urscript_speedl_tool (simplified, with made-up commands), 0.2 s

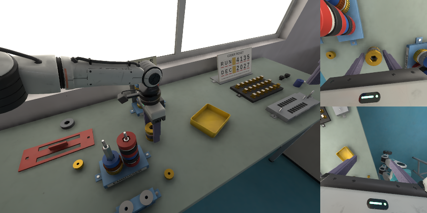R 346 157 201, 0 100 0, 5 0 -100, 128. L -32 449 355, 0 100 0, -46 0 89, 71. Base. Head -4 41. Camera 1329, 0 66 75, 100 0 0

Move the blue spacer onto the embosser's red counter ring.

right: speedl(in_tool([0.000, 0.000, 0.000, 0.00, 0.00, 0.00]), a=5)
right: rq_move(0)
left: speedl(in_tool([0.008, -0.005, -0.236, 0.00, 0.00, 0.00]), a=5)
left: rq_move(122)
set_base([0.000, 0.000, 0.00])
set_head([0.00, 0.00])
